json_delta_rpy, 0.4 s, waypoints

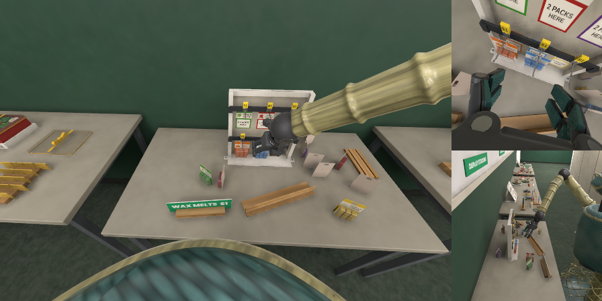R 623 176 196, 40 28 -87, 57 -82 0, 87. Base. Head 33 45. Camera 118 44 687, 59 39 -71, 55 -84 0

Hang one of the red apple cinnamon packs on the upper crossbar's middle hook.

{"arm": {"position": {"x": 76.0, "y": -121.3, "z": 23.2}, "rotation": {"roll": -0.9, "pitch": 1.3, "yaw": 8.6}}}
